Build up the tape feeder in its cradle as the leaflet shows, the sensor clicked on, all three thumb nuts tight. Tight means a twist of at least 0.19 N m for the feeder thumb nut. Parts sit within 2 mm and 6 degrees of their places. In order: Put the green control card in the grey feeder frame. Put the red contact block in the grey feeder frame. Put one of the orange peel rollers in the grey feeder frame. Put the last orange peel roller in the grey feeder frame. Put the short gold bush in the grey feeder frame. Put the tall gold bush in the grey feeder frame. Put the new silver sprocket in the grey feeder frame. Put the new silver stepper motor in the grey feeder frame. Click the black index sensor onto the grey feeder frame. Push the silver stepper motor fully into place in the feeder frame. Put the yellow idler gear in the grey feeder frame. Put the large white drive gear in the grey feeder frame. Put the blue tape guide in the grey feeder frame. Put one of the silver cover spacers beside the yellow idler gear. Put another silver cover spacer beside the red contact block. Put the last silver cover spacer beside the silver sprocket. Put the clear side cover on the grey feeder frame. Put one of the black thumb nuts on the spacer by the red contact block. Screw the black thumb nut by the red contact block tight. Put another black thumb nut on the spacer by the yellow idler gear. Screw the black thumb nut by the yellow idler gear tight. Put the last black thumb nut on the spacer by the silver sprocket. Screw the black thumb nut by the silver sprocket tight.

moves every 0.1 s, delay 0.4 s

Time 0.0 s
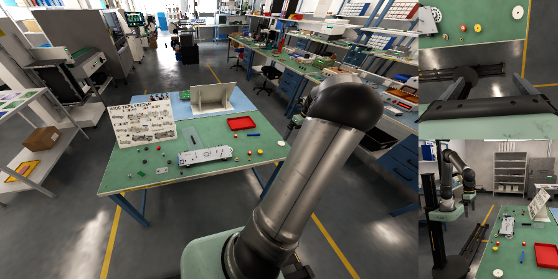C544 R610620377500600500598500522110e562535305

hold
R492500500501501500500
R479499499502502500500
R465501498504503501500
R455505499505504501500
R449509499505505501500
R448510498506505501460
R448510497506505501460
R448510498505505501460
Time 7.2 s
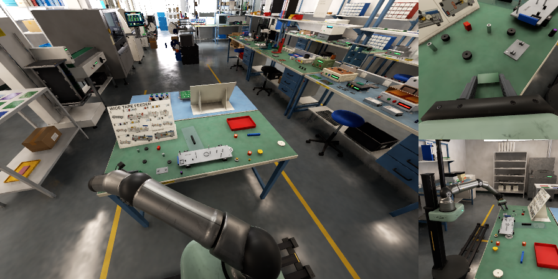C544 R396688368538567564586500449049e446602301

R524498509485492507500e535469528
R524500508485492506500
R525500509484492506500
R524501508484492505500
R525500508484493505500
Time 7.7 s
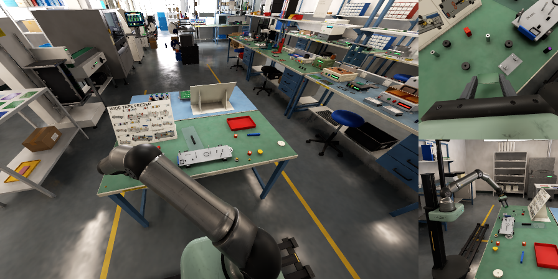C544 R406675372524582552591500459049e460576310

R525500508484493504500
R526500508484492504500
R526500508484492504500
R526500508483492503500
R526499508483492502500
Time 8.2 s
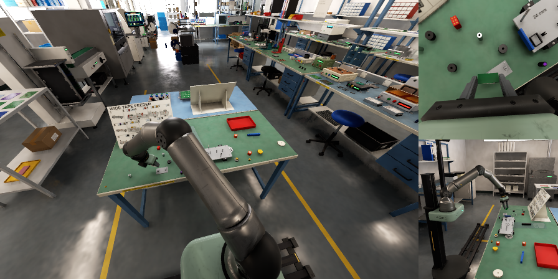C544 R420675376507596528596500473049e480566325

R527499507484492501500e530518524
R527499507484492501500
R527499508483492501500
R527498507483492500500
R528498507484493499500
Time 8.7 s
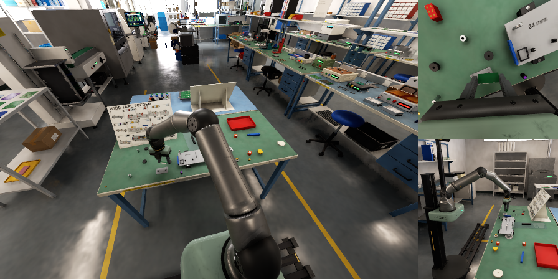C544 R434675381499600497599500489049e499570340

R527498508484493499500
R528498508483492499500
R528498507483492498500
R528498507484492497500
R528500508485492497500
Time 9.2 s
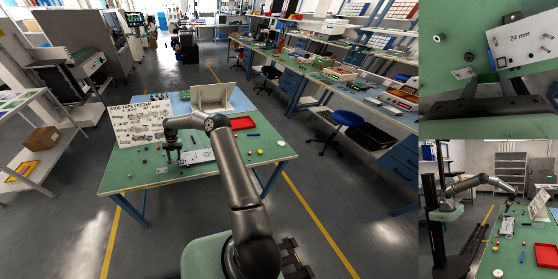C544 R449674385501594466600500504049e510582350

R522506506488494497500
R514511503492496497500
R506511502
R501509501499499499500
R500505500
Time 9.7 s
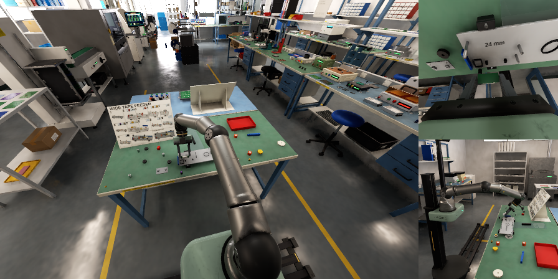C544 R465672389511579440598501519049e509600355

hold
hold
hold
hold
R501502501
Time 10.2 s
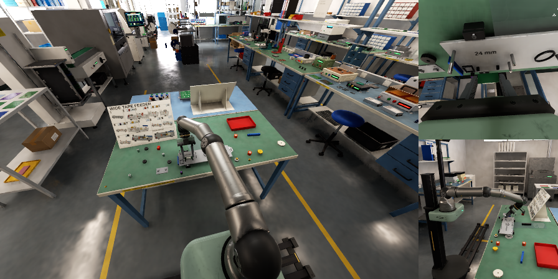C544 R469677390515574434597500523049e505610355

R501504503501500501500
R500506502
R500505501
R500503500
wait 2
R501502501
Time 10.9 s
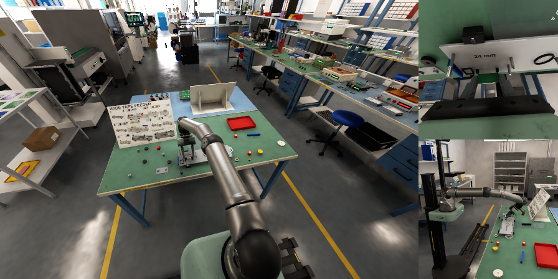C544 R469679391515574435597501523049e505611355

hold
R500502501
R499502501
hold
R499502500
R499502499
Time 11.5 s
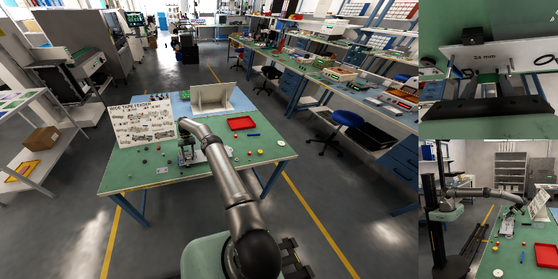C544 R469679391515574435597500523049e505612355

R499502498
hold
hold
hold
R500502499
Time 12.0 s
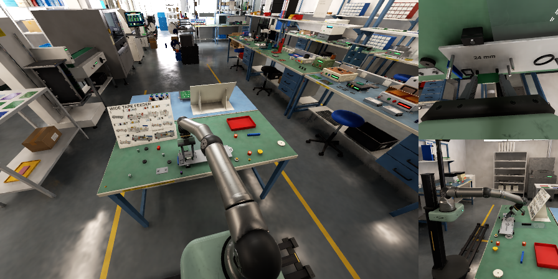C544 R469679391515574435597500523049e505611355

hold
R501502499500500500500
R501502500
R501502502
hold
hold
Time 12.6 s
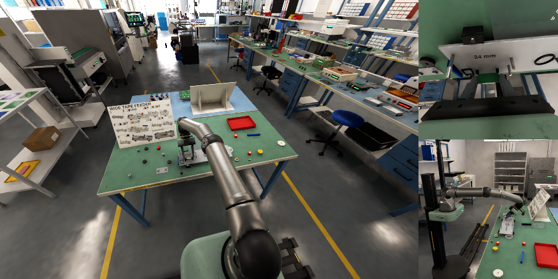C544 R469679391515575435597500523049e506610355

R500502501
hold
hold
R499502502
R498502502
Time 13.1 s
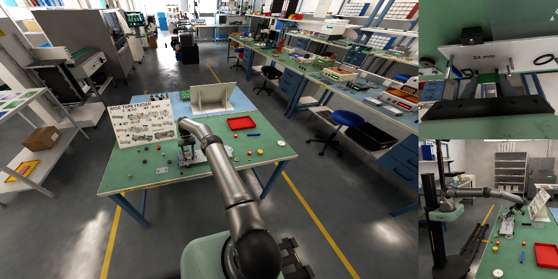C544 R469679391515574435597500523049e505611355

hold
R498502499
R498502498
R498502497
R499502497
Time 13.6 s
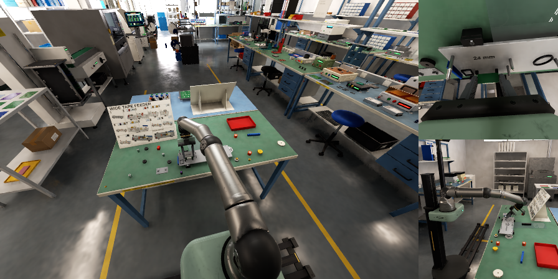C544 R469679392515574435597500523049e504613355

R501502497
R501500497
hold
hold
R500504499
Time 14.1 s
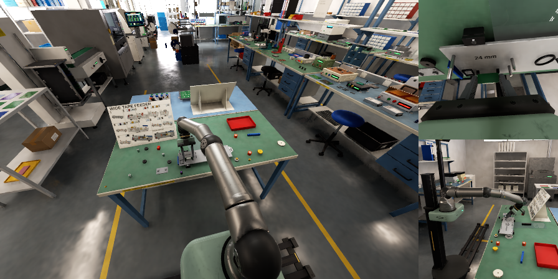C544 R469679391515575435597500523049e505611355

R500507499
R500506499
hold
hold
R500501499500500500514
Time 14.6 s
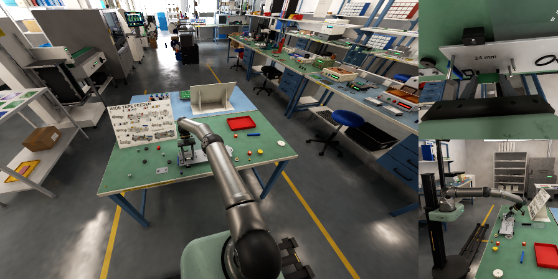C544 R469679391515575436597500523049e505611355

R500500499500500500504
hold
R500499501
hold
hold
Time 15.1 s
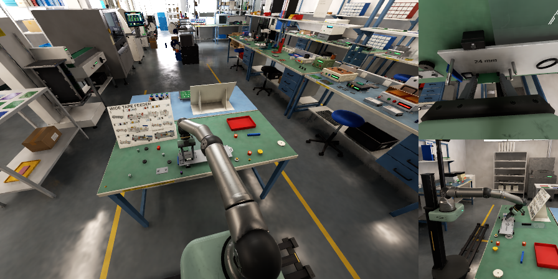C544 R469681391515575435597500523063e505612355

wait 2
R500486501
R499473502501499500500
R493471506505494502500
R486482509509490503500
R482491511512488504500
R483497512512487505489e492487495
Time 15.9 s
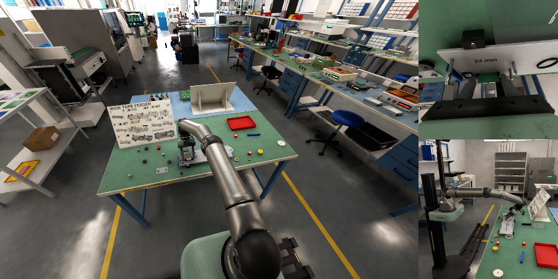C544 R469680390515574435597500523053e506610354

R483501513512487505500e493489496
R481502512512487506500e495489497
R481500512512487506500
R482500512511488507500
R481500512510488508500
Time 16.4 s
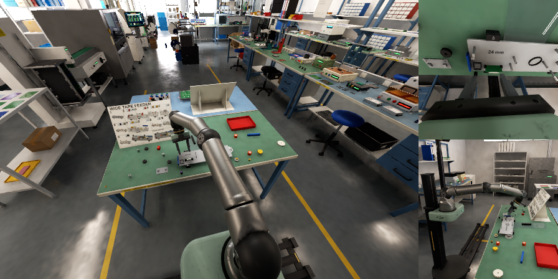C544 R462671396521585452591501541042e501601352

R481500512510487508500
R481501512510487508500
R480500511510487509500
R480499511509487510500
R479499511508487511500
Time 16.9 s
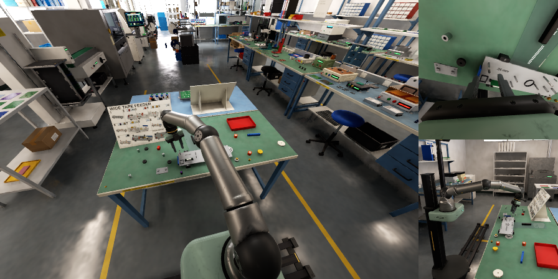C544 R452671402519595474580500560042e499595350

R480499512508488511500
R479499511508488511500
R479499510507487511500
R479500510506487511500
R479499510506488512500
